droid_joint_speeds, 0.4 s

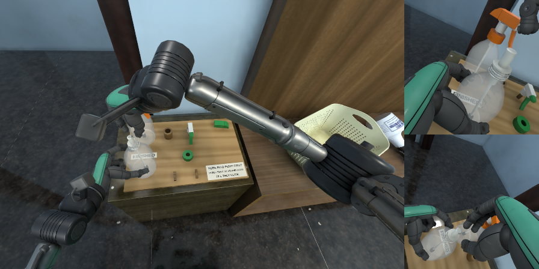R joints 84 21 -60 112 43 -79 30, 556 78 650, 1 4 -100, 72 70 4, 17, tips 14 31 125, 24 62 126, 6 64 125, -10 42 57, -22 42 52. L joints 7 16 -11 122 15 -30 65, 552 98 509, 39 -75 -53, -88 -47 2, 74, tips 15 -2 124, 23 -92 125, 6 -91 125, -10 -40 66, -22 -39 60. Torso joints 7. Base. Head -10 25. Camera 307 -16 976, 55 -16 -82, -15 -98 9

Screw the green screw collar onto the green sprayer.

[0.02, 0.33, 0.23, -0.06, 0.78, 0.17, -1.04, 0.50, 0.001, -0.025, 0.002, 0.002, 0.024, 0.002, 0.000, 0.020, 0.001, 0.000, -0.001, 0.012, 0.002, -0.005, 0.010, 0.00, 0.00, 0.00, 0.00, 0.00, 0.00, 0.00, 0.40, 0.002, -0.036, 0.000, 0.001, 0.013, 0.002, 0.000, 0.011, -0.001, 0.000, 0.000, -0.008, 0.002, -0.001, -0.008, 0.000, 0.000, 0.000, 0.000, 0.00, 0.00]
